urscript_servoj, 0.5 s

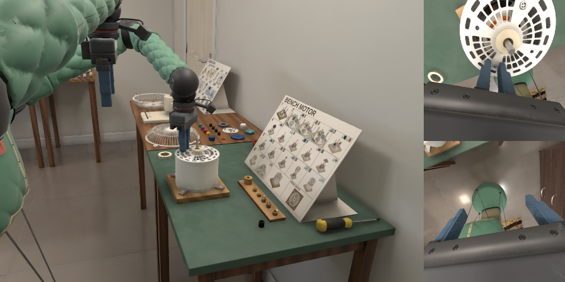R joints 127 54 -87 132 -51 100 -98, 453 -184 369, 0 0 -100, 0 -100 0, 110. L joints 117 34 -111 116 107 -76 45, 657 55 138, 0 0 -100, -52 -86 0, 14. Torso joints 516. Camera 511 -947 540, 21 91 -35, 98 -22 3
servoj([2.2196, 0.9500, -1.5098, 2.3044, -0.8947, 1.7377, -1.7168]) # right
rq_move(0) # right
servoj([2.0353, 0.6014, -1.9411, 2.0305, 1.8677, -1.3213, 0.7788]) # left
rq_move(223) # left
set_torso([0.516])

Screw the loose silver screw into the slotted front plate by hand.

servoj([2.2189, 0.9501, -1.5102, 2.3047, -0.8956, 1.7371, -1.7170]) # right
servoj([2.1307, 0.5633, -2.0547, 2.0293, 1.9297, -1.2334, 1.8792]) # left
